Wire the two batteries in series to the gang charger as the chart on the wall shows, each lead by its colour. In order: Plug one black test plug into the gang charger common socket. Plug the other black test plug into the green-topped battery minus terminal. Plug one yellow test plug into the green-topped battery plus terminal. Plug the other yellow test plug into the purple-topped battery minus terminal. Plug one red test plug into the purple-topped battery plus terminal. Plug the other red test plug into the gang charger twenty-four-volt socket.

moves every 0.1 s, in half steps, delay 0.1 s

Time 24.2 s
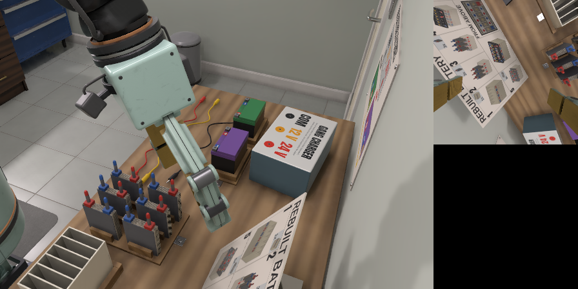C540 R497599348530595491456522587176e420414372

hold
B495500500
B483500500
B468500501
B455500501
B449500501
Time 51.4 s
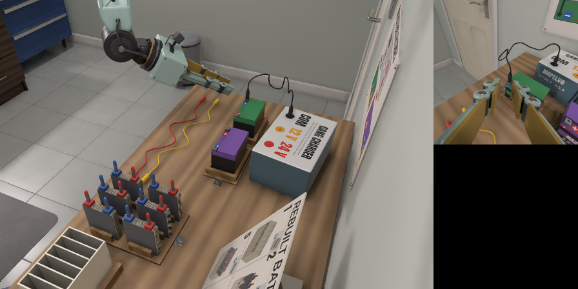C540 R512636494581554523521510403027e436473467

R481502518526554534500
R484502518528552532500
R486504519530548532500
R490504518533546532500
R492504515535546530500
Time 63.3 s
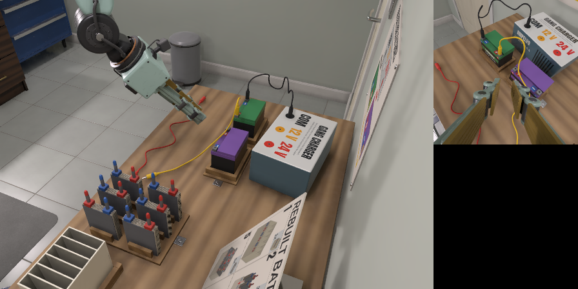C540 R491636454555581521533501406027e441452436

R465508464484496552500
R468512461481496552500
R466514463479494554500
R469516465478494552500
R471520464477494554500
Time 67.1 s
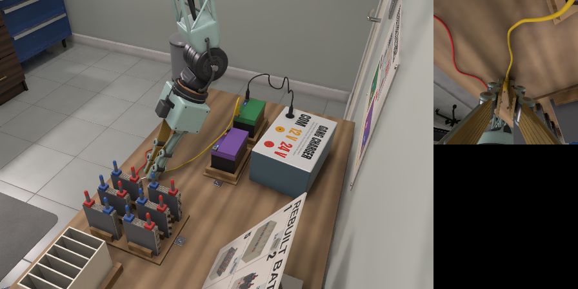C540 R464666430458588479544500410011e467480431

R504454501502502494500
R511424502506506487500
R519406503511514478500
R524406505517520472500
R527414505518524468500
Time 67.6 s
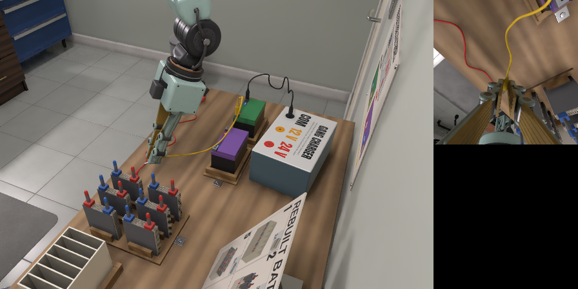C540 R467650431468594487538500408011e458464426

R532416506519530463500
R536418508518534458500
R540422509518536452500
R539428510518534449500
R542434513516534445500
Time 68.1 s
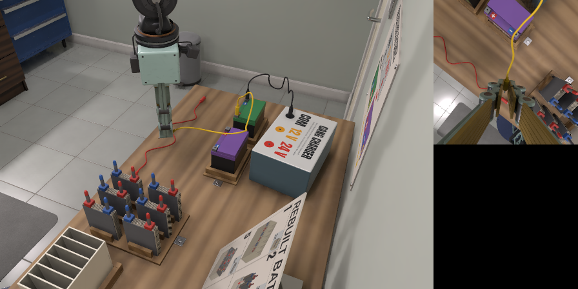C540 R476630432504600506512506401011e438437411

R543438508512532444500
R542448507506530444500
R541458504502528443500
R540466506496526444500
R539474507492522442500
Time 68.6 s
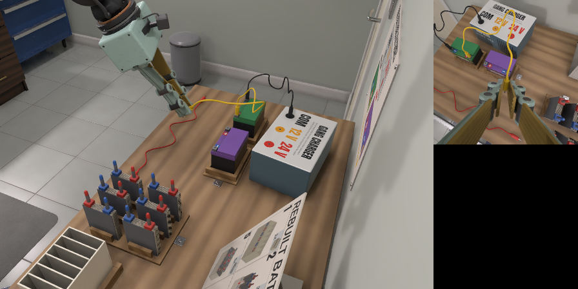C540 R487615434551586507490514402011e422427414

R540484509489520445500
R536496510487516448500
R532510509483514453500
R529518509483510456500
R525542508483508464500
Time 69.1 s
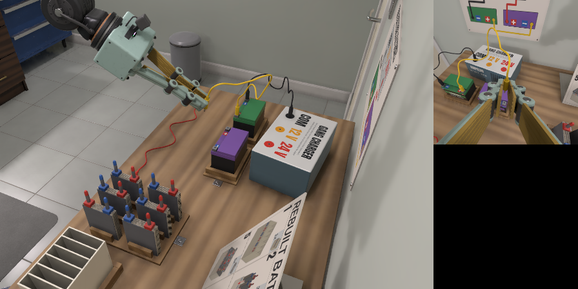C540 R496612435580559491481510402011e427442439

R522572508486506477500
R519596509486504485500
R512598508488504495500
R505590507492500501500
R500572503495500506500
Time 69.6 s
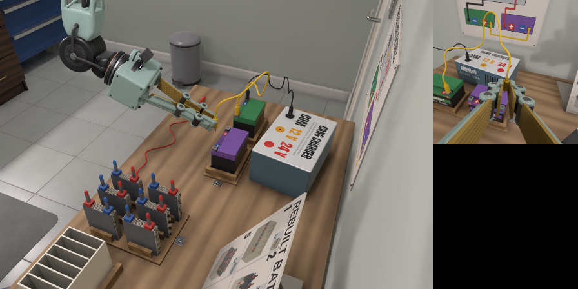C540 R501630436587545481478502403011e440473464

R500548503
R499524502
hold
hold
hold
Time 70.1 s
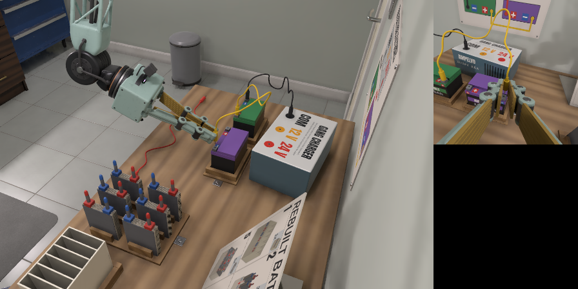C540 R501639436586547480478500402011e444483468

R500500500
hold
hold
hold
R500508500
R500516500
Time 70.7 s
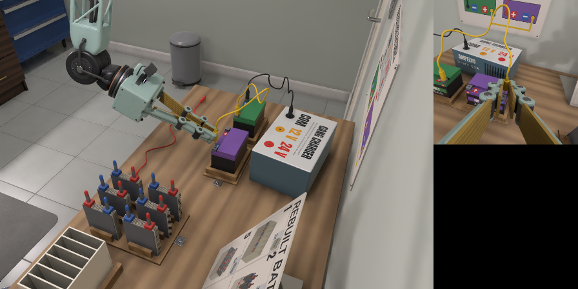C540 R501639436586547481478500402011e444483468

R502518501
R500514500
R499512502
R499514502
R500516500
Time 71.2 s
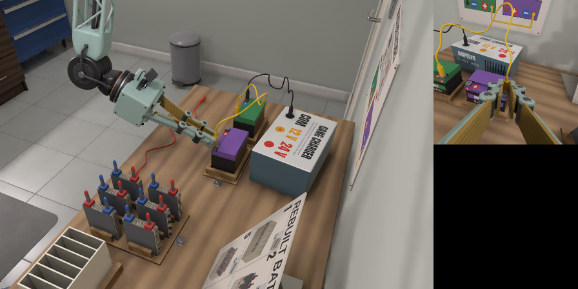C540 R501643436586547480478500402011e445487469

R500520500
R500520500
R500522500
hold
hold
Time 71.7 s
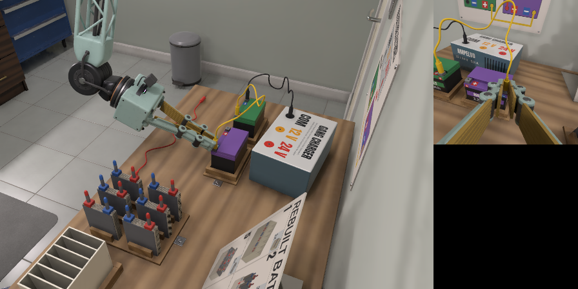C540 R501645436587545480478500402011e446492472

R500508500
R500504500
hold
hold
R500500500
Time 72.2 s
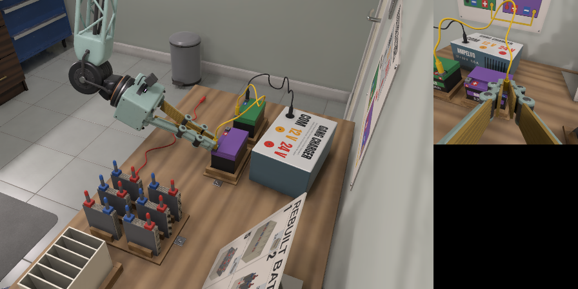C540 R501645436587546480478500402011e446491471

R500498500
hold
hold
R500498500500500500516
hold
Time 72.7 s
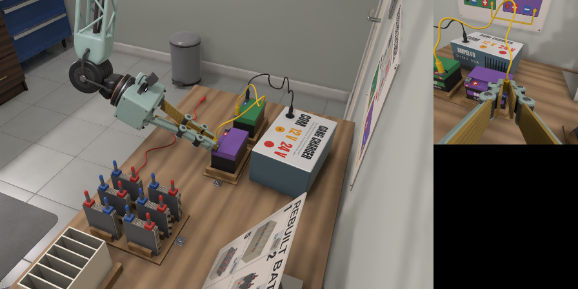C540 R501645436586547481478500402011e446490470

hold
hold
hold
hold
R496494502
R492482503500498500500
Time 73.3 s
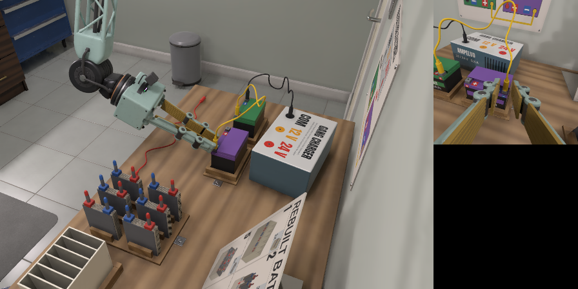C540 R501645436586547481478500402027e446490470

R483460514501498498500
R474436530506498500500
R465424555514506502500
R465430576526522507500
R472450590538536512500
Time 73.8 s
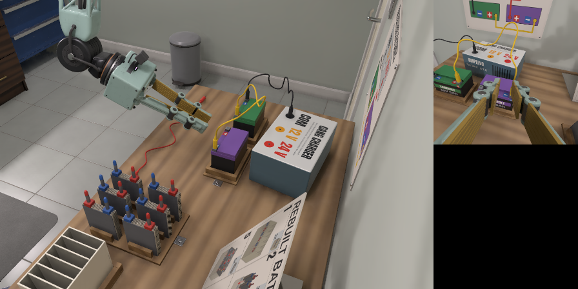C540 R495632444586549483477507403027e436476470

R478466589544542517500
R484480579547544522500
R488490575550542525500
R490496569551540526500
R493500566553540528500
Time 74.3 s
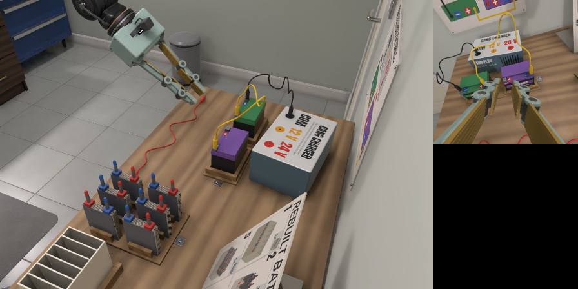C540 R490625465570568476441535427027e416454466

R494500564552538529500
R496504563552536529500
R496506563554536529500
R497510561554536529500
R498512562554536529500
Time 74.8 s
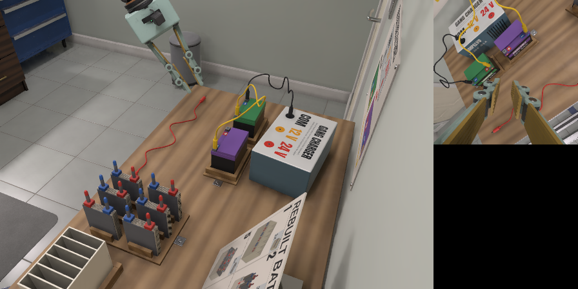C540 R489626481547588490414543472027e416445455

R500514564554536529500
R500518564554536529500
R499522565554536529500
R502528568553534528500
R503536572553536528500
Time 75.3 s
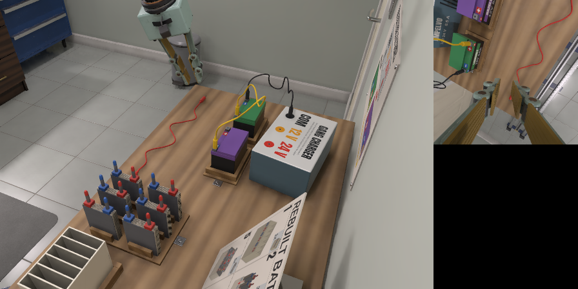C540 R488631498528594518405525519027e424445447

R505546571548532524500
R508554563538526517500
R510552546526516512500
R506540527
R504526511
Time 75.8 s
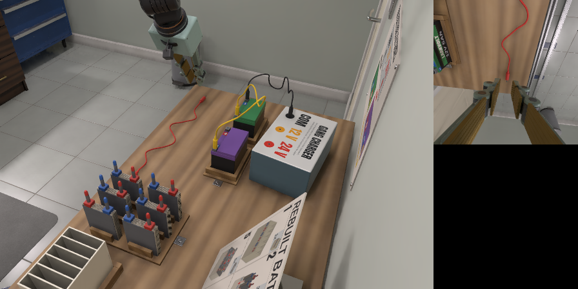C540 R489642513521589540411501545027e436457450

R500514503
hold
hold
hold
R503510505
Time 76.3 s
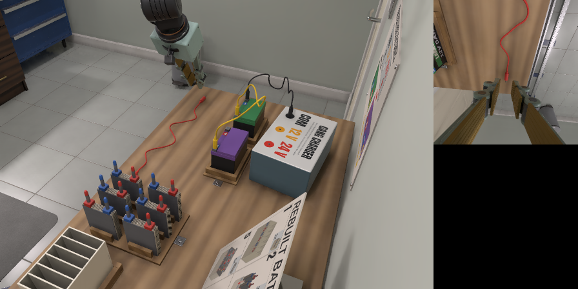C540 R490644514521588542410500544027e439460451

R504522511500498500500
R507536519
R510544522500498500500
R510548525
R510550525500498500500
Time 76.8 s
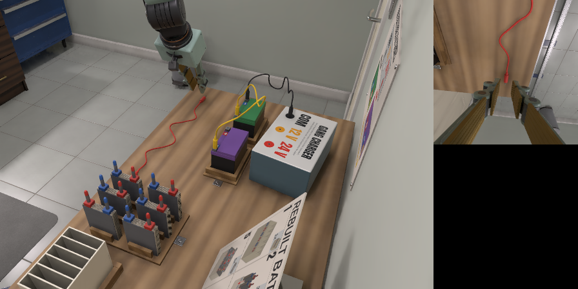C540 R491652518520589542410500543027e442466455

R510548525501498498500
R511548523
R511540521
R508532515
R506520511
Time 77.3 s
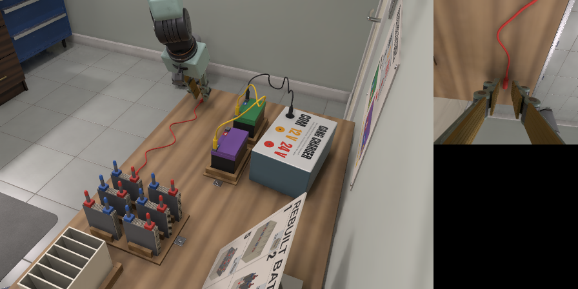C540 R494664524519589542409500542027e446478461

R503512505
R500506503
hold
hold
R500502500500500500490
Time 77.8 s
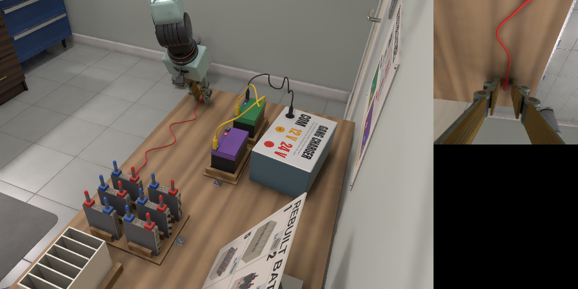C540 R494666525520588543409500542027e447481463

R502502501500500500490
R502502501500500500490
R500502500500500500478
R500500500
hold
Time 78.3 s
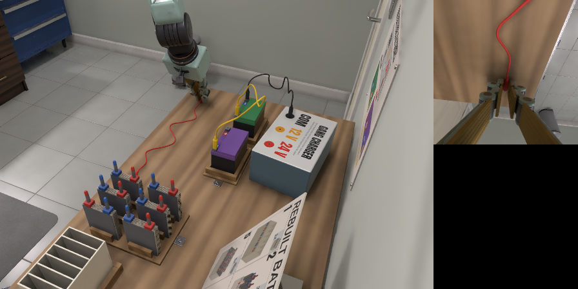C540 R494666525520588543409500542011e447481463

hold
hold
R500492500
R500480497501500498500
R502456489498496496500
R504434474491488492500
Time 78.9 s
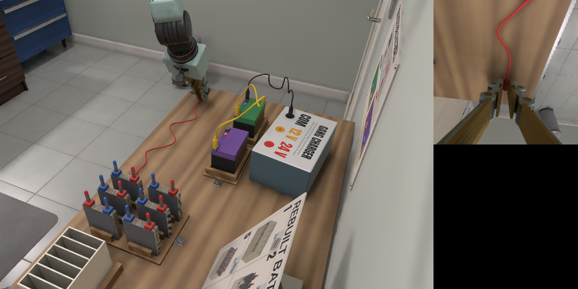C540 R494664525521588543409501542011e446480462

R506422460479476487500
R506430447466464481500
R509446447460460476500
R511460451460462476500
R508470457462466477500
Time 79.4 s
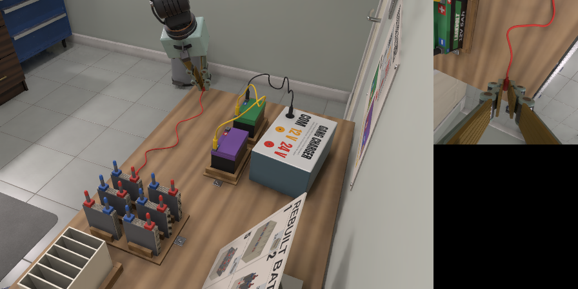C540 R496647514524592530403521514011e439463455

R507474456459464474500
R513470455457460470500
R508476448453460469500
R512474452454458468500
R511478454454460468500
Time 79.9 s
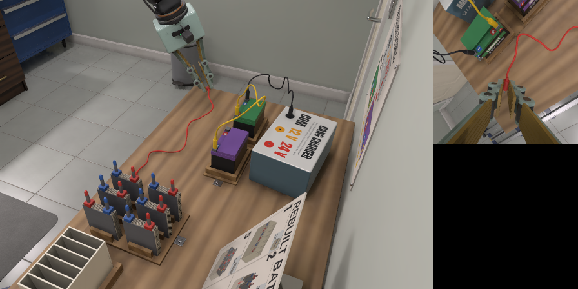C540 R498640502538592508413538470011e430457457

R512478452454458468500
R511482451452458466500
R512484452455458466500
R511484454457458467500
R512484452457456467500
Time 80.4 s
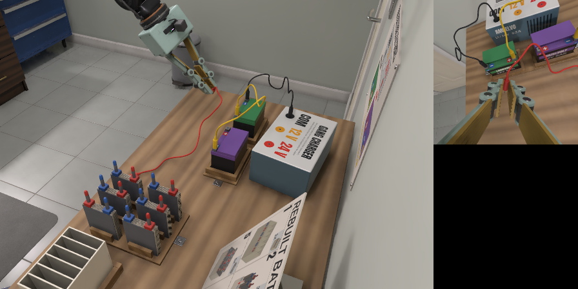C540 R501635489560580494444537426011e423456463

R512486450460454467500
R515488447460452467500
R516490442463450470500
R519492439465450470500
R518498434474452472500
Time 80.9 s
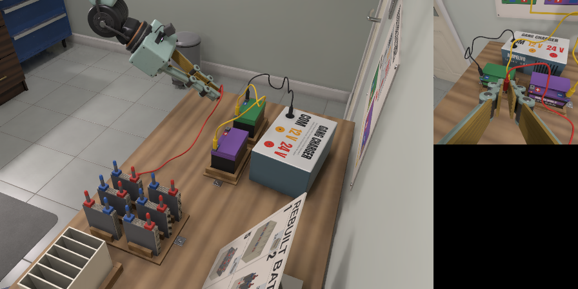C540 R504631475579561500489515402011e427462465

R520504432481452473500
R521512433490456478500
R521526436496466483500
R521536449501476490500
R515534473
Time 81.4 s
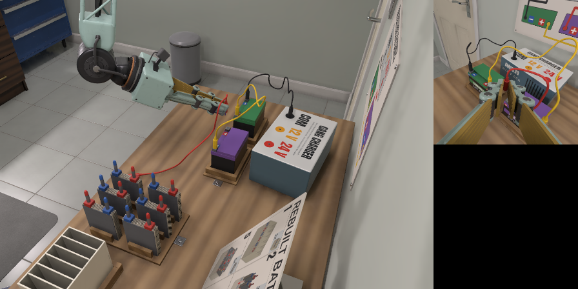C540 R509634458585549521524500403011e450475453

R509524489
R503514497
hold
R499500502
hold
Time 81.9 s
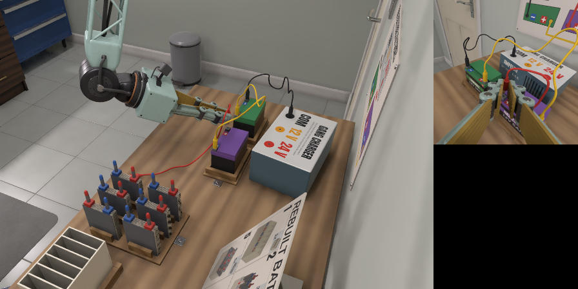C540 R510638455585547525528500404011e460483448

hold
R502508501
R502516501
R500518500
R498516499
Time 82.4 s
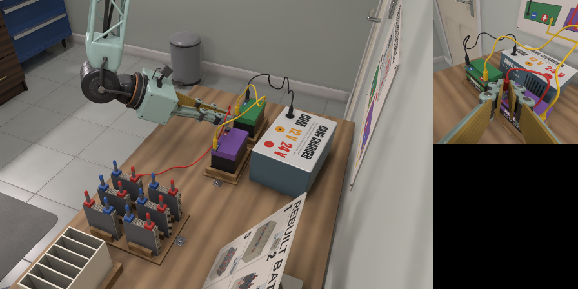C540 R510640456585547525528500404011e460485449

R500514500
R501514498
R500516500
R500520500
R500520500
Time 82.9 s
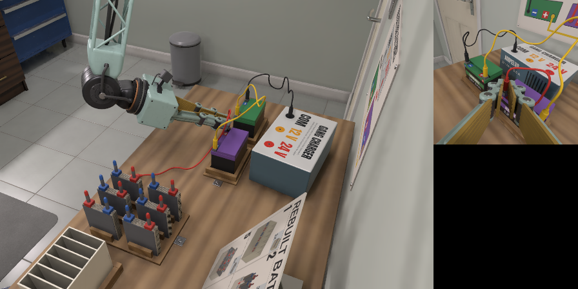C540 R510644456585547525528500404011e462489450

R500522500
hold
hold
R500506500
R500504500
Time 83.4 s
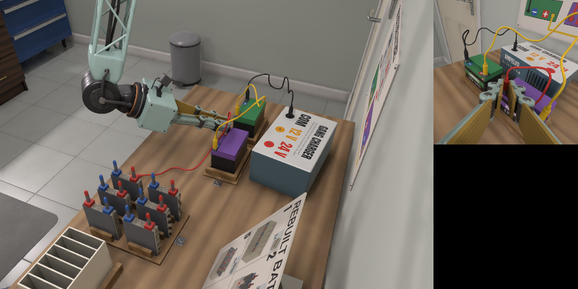C540 R510645456585546525528500404011e463493451

R500502500
R500502500499500502500
hold
hold
R500500500
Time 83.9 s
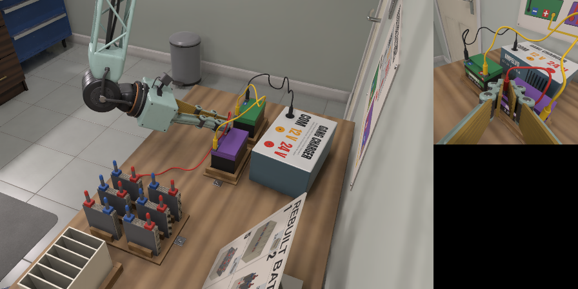C540 R510645456585546525528500404011e463492451

R500498500
R500496500
hold
hold
R500500500
